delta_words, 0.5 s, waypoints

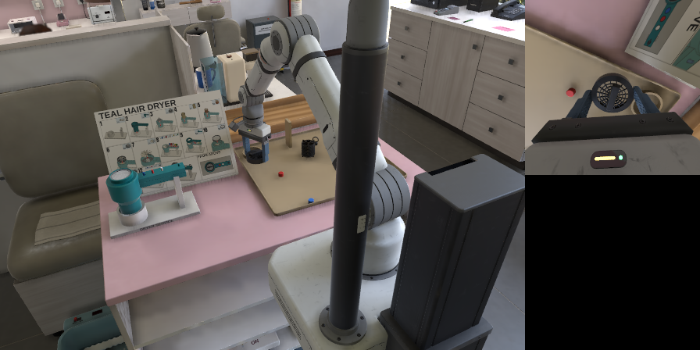R -67 710 1182, 0 100 -1, -76 1 66, 75. Base. Camera 771, -4 56 83, 100 6 0

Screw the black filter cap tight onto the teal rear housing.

R left 54 up 87 near 36 ccw 21 close 11 B500500500
